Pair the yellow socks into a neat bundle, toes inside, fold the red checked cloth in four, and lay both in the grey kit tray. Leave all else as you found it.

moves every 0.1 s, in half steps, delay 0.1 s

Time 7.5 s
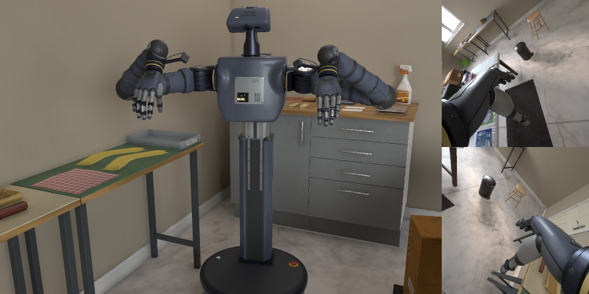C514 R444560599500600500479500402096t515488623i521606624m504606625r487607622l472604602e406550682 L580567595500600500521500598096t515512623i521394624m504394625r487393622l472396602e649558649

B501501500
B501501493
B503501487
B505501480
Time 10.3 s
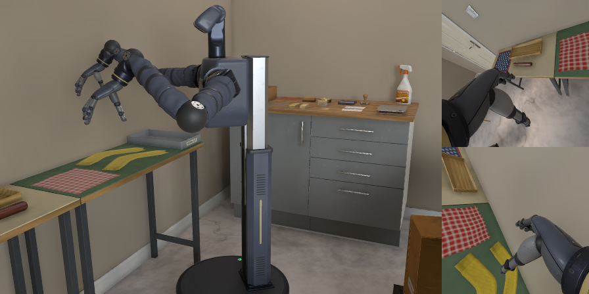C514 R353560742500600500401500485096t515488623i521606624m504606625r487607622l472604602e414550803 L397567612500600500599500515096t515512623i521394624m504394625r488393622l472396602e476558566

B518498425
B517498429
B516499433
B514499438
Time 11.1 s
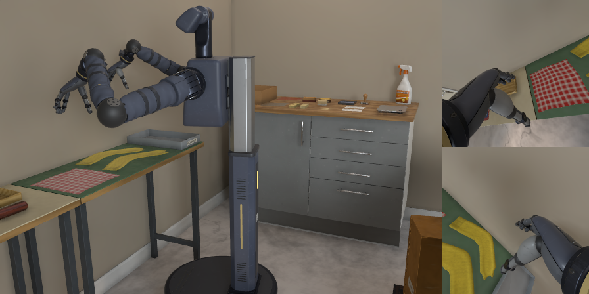C514 R368560799500600500403500524096t515488623i521606624m504606625r487607622l472604602e448550833 L358567662500600500597500476096t515512623i521394624m504394625r488393622l472396602e411558590

B509499464
L501500498 B507499470
B506499477
R502500497 B504499482
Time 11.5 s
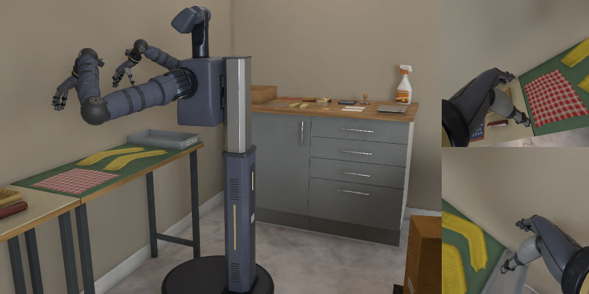C514 R375560813500600500406500535096t515488623i521606624m504606625r487607622l472604602e460550838 L351567678500600500594500465096t515512623i521394624m504394625r488393622l472396602e395558601

R500500496 L500500496 B503499488
B501499494
hold
hold
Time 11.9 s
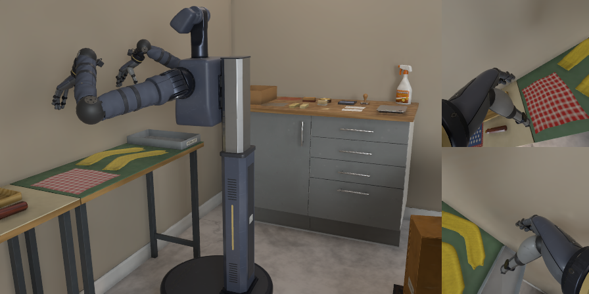C514 R377560816500600500407500537096t515488623i521606624m504606625r487607622l472604602e464550840 L349567682500600500593500463096t515512623i521394624m504394625r488393622l472396602e390558605

R500498500
hold
hold
hold
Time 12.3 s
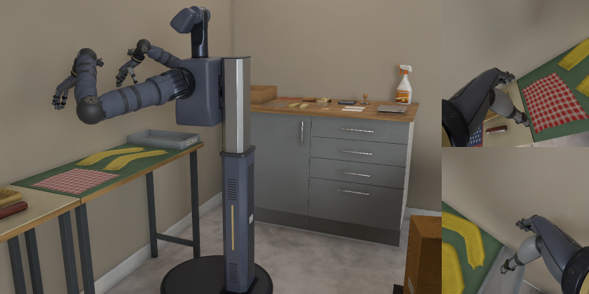C514 R377560816500600500407500537096t515488623i521606624m504606625r487607622l472604602e464550839 L349567682500600500593500463096t515512623i521394624m504394625r488393622l472396602e390558605

hold
B500500500
R499502497497500501500
R495504492493500503500
R490508482490500505500
R486514473482498506500
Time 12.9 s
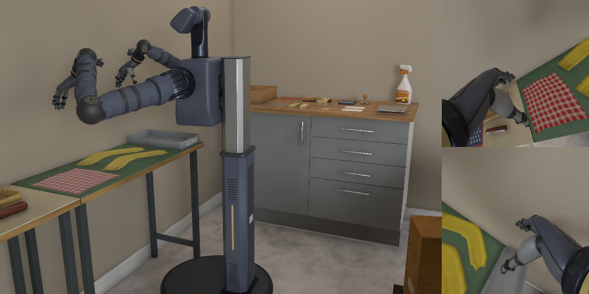C514 R376561815498600497407500537096t515488623i521606624m504606625r487607622l472604602e464550839 L349567682500600500593500463096t515512623i521394624m504394625r488393622l472396602e390558605

R483518463476498509500
R480518457470500510500
R478518449463500510500
R476516440455500512500
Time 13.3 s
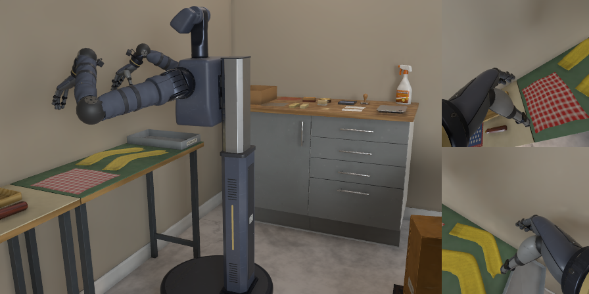C514 R372564805492597477407501537096t515488623i521606624m504606625r487607622l472604602e463555839 L349567682500600500593500463096t515512623i521394624m504394625r488393622l472396602e390558605

R476514436448504512500
R478508432440506512500e506538494
R482500430433506510500e513544494
R486488435425508507500e514548492
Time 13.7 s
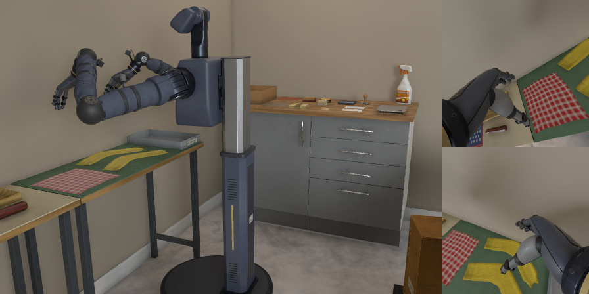C514 R366566789483578440408508537096t515488623i521606624m504606625r487607622l472604602e464563837 L349567682500600500593500463096t515512623i521394624m504394625r488393622l472396602e390558605

R489476439417510505500e517550492
R494460449409512502500e521552489
R499444464401512500500e525546490
R506428483393512494500e530540493
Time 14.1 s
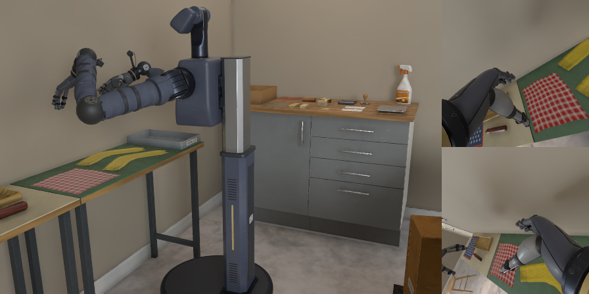C514 R364557776474525407410529533096t515488623i521606624m504606625r487607622l472604602e467574835 L349567682500600500593500463096t515512623i521394624m504394625r488393622l472396602e390558605

R514416504387510489500e531532496
R516412527387506484500e532524498
R515416544390502481500e528518501
R512426560391500479500e527512502
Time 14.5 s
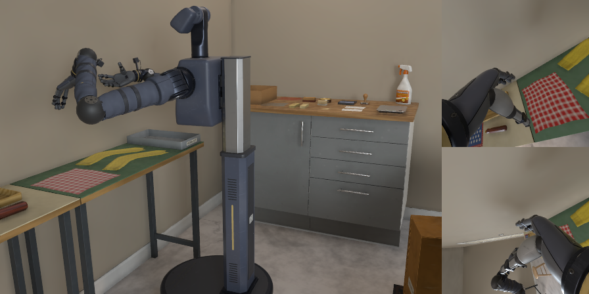C514 R366536779467450420415553502096t515488623i521606624m504606625r487607622l472604602e473580834 L349567682500600500593500463096t515512623i521394624m504394625r488393622l472396602e390558605

R512438571393500476500e528508504
R509454581395498475500e527506502
R505472586395498472500
R502494588394498469500
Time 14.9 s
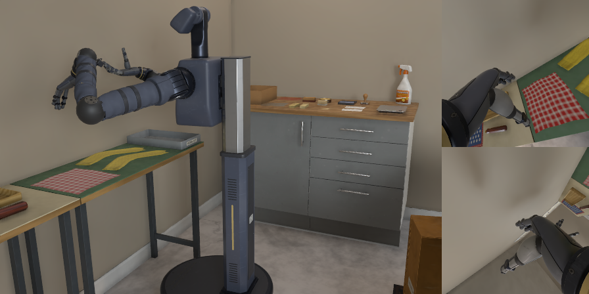C514 R368522797454414479425551457096t515488623i521606624m504606625r487607622l472604602e479582835 L349567682500600500593500463096t515512623i521394624m504394625r488393622l472396602e390558605

R499516584397496469500
R498538579398498467500e523504500
R499556570399500465500e522502502
R502574558401500462500e524500503
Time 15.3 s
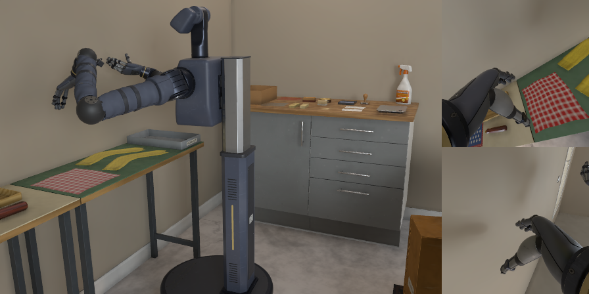C514 R367528818434437541435520426096t515488623i521606624m504606625r487607622l472604602e485582836 L349567682500600500593500463096t515512623i521394624m504394625r488393622l472396602e390558605

R506586544404500461500
R513594529409502460500
R520600513413504458500
R527600498419506456500
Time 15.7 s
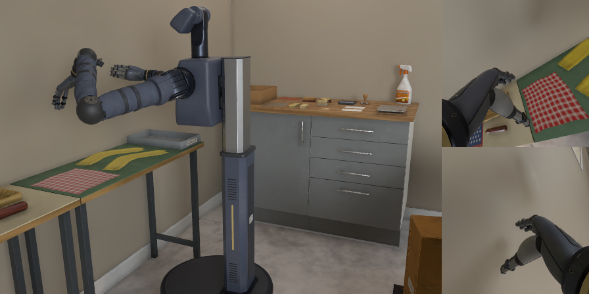C514 R369550828425499566435483426096t515488623i521606624m504606625r487607622l472604602e491581837 L349567682500600500593500463096t515512623i521394624m504394625r488393622l472396602e390558605

R535598486423508457500e518498502
R544594475429508456500e516500501
R549588467436508455500
R554578463442508457500
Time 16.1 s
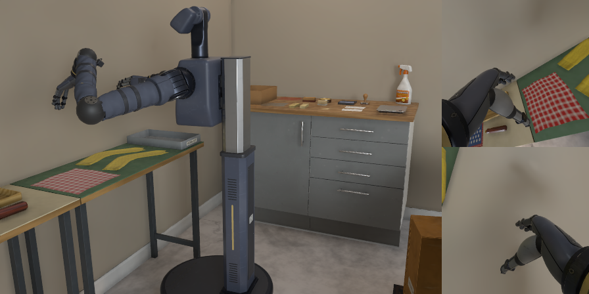C514 R378574823438558554423469445096t515488623i521606624m504606625r487607622l472604602e495580838 L349567682500600500593500463096t515512623i521394624m504394625r488393622l472396602e390558605

R557568458446508457500
R560558457454508457500
R559550459460508461500
R558540460466508464500e510500499
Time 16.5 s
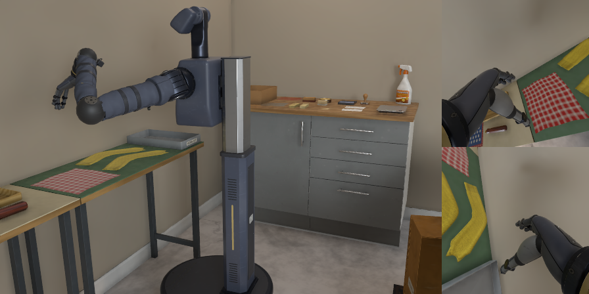C514 R392590813465589528411477461096t515488623i521606624m504606625r487607622l472604602e499578838 L349567682500600500593500463096t515512623i521394624m504394625r488393622l472396602e390558605

R554532463471506468500
R549526467476504471500
R543520473479504473500
R535514477483504478500
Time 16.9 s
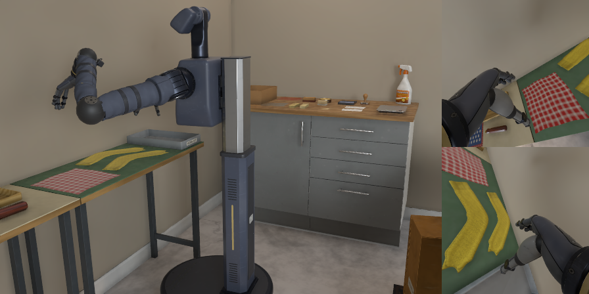C514 R404597804488599509405491469096t515488623i521606624m504606625r487607622l472604602e501577838 L349567682500600500593500463096t515512623i521394624m504394625r487393622l472396602e390558605

R527508484489502484500
R521506489493502489500
R511504493495500492500
hold
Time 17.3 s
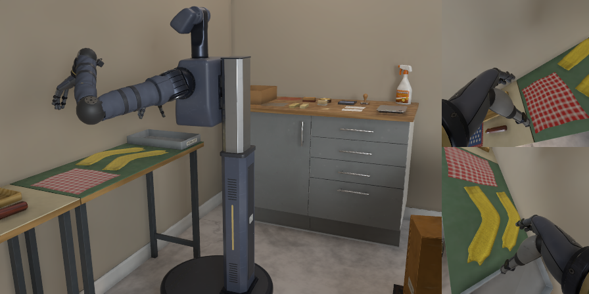C514 R410599801499600501404500471096t515488623i521606624m504606625r487607622l472604602e502576839 L349567682500600500593500463096t515512623i521394624m504394625r488393622l472396602e390558605

hold
hold
hold
R496504502t500507501i500493501m500492500r500493500l500495503 L498510511500506500500t500493501i500507501m500508500r500508500l500505503
R492510505t500512501i500488501m500488500r500488500l500491505 L494522525500514500500t500489501i500512501m500512500r500512500l500509505
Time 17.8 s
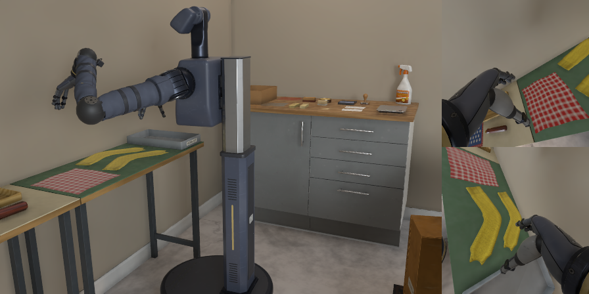C514 R410599800500600500405500470096t515488623i521606624m504606625r487607622l472604602e502576839 L349567682500600500593500463096t515512623i521394624m504394625r488393622l472396602e390558605

R486518508t500512501i500487501m500488500r500488500l501491504 L489540545500526500500t500488501i500513501m500512500r500512500l500509504
R479526511t500512500i500489500m500488500r500488500l501490504 L485556562500536500500t500488500i500511500m500512500r500512500l501510504
R474532515t500512500i500489500m500488500r500488500l500492503 L481568576500544500500t500488500i500511500m500512500r500512500l501508503
R472534515t500512500i500490500m500488500r500488500l500487502 L480574582500548500500t500488500i500510500m500512500r500512500l500514502
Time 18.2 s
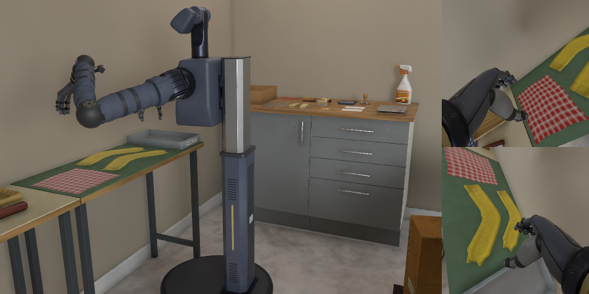C514 R407603802500600500405500470074t515502624i521590626m504592625r488592622l473593607e500579838 L347575691500600500584500446074t515498624i521410626m504408625r488408622l472407607e388563609

R473536514t500512500i500489500m500488500r500488500l500486501 L480576584502550501500t500488500i500511500m500512500r500512500l500513501
R473534514t500504500i500498500m500499500r500495500l500494499 L482576585502550501500t500497500i500501500m500501500r500505500l500506499
R472534515t501518497i500491499m500496499r500495500l500497499 L482576585500550500500t501483498i500509499m500504499r500505500l500503499
R472534515t500502500i500496500m500496500 L480576584502550501500t500497500i500504500m500504500
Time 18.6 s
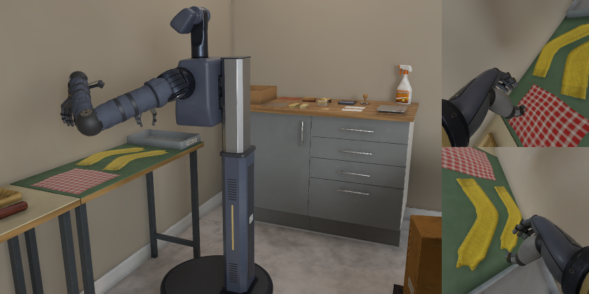C514 R401611805500600500405500470048t515516624i521578626m504578625r488578622l473578609e497583836 L343591710500600500559499419048t515485624i521421626m504422625r488422622l473421609e384572621

R472536515t500501500 L479576586502550501500t500498500i500504500
R472536515t500508499i500494499m500497500 L479576586502550501500t500490498i500507499m500504500
R473534514499502502500t500499500i500500499m500499500 L480576584502550501500t500501500i500500499m500501500
R473534514i500502500 L480576582502550501500i500498500
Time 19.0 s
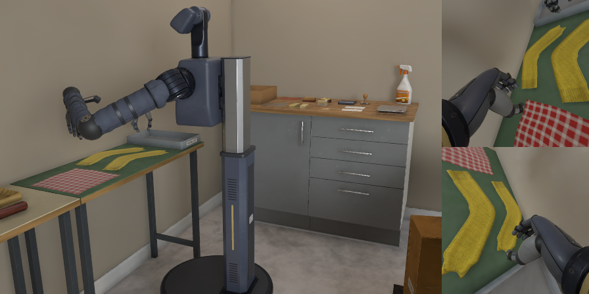C514 R395619809500600500405500470036t515523624i521573625m504575625r488575622l473577609e493587834 L339608729501600500524500403035t515477624i521427625m504426625r488425622l473423609e380580638

R475536513 L482574578501546503500
R476538511502500501500 L484572570499540502500
R483544508 L487566551500530500500
R490546505 L493560531502520501500
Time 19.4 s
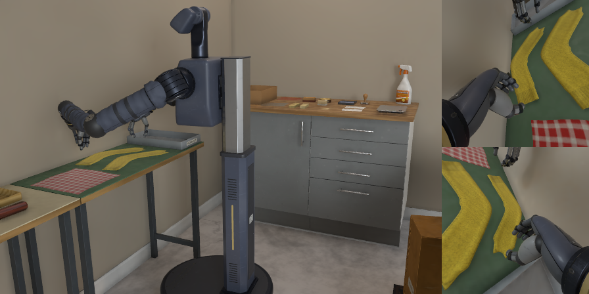C514 R389627811500600500404500471039t515520624i521575625m504574625r488575622l473577609e489591831 L335625746501600499489500401039t515480624i521426625m504426625r488425622l473423609e378582661

R496540502 L495548511
R501530498 L499534502
R501518498 L501520498
R500508500
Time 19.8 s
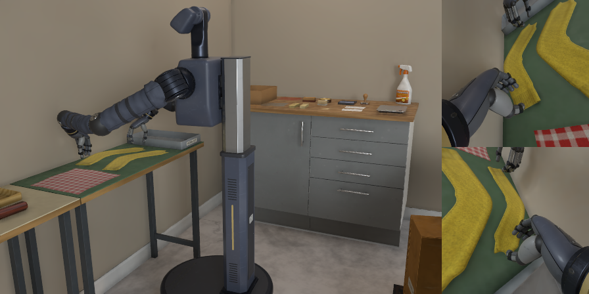C514 R388636812500600500404500471039t515520624i521575625m504574625r488575622l473577609e489594829 L334636750501600500480500402039t515480624i521426625m504426625r488425622l473423609e380583670

R500502500 L498502499
L498500499
hold
hold
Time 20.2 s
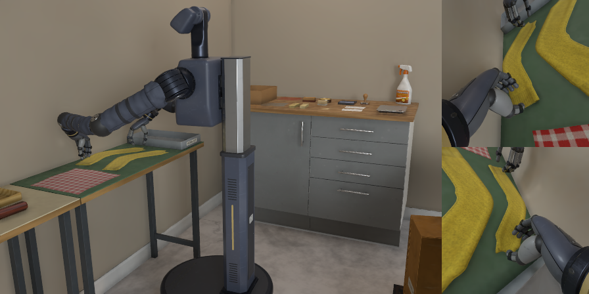C514 R388637812500600500404500471039t515520624i521575625m504574625r488575622l473577609e489594829 L334637750500600500480500402039t515480624i521426625m504426625r488425622l473423609e380584670

hold
R500500500 L500500500
R500504500 L499504502
R500508500 L501508503
R499512502 L501510503
R499512502 L501512503
